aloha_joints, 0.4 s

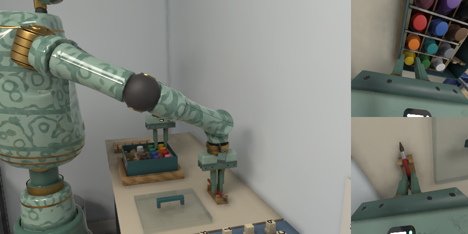R joints 73 35 -96 62 -119 76 -82, 541 -293 829, 0 0 -100, -100 0 0, 9. L joints 62 16 -80 88 93 -108 14, 435 39 876, 0 0 -100, -100 0 0, 26. Torso joints 389. Base. Camera 181 -1192 1299, 24 94 -24, 97 -25 -2
[1.081, 0.276, -1.401, 1.532, 1.626, -1.886, 0.249, 0.24, 1.267, 0.609, -1.680, 1.077, -2.080, 1.332, -1.425, 0.08, 0.389, 0.000, 0.000, 0.000]

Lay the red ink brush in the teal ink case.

[1.152, 0.297, -1.400, 1.603, 1.732, -1.955, 0.326, 0.24, 1.344, 0.670, -1.695, 1.221, -2.099, 1.407, -1.378, 0.05, 0.389, 0.000, 0.000, 0.000]
